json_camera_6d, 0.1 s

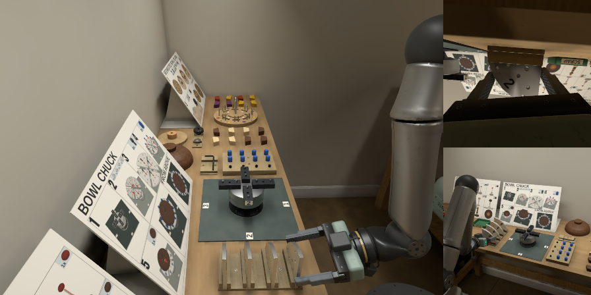R 160 240 599, -94 27 20, 1 63 -78, 86. Base. Camera 556, -2 -87 -50
{"arm": {"position": [0.160, 0.240, 0.599], "rotation": [0.333, 0.731, 0.596, 0.011, 0.629, -0.777], "gripper": 0.086}, "base": [0.000, 0.000, 0.000]}

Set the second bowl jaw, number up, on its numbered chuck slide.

{"arm": {"position": [0.160, 0.238, 0.598], "rotation": [0.334, 0.729, 0.597, 0.012, 0.630, -0.777], "gripper": 0.072}, "base": [0.000, 0.000, 0.000]}
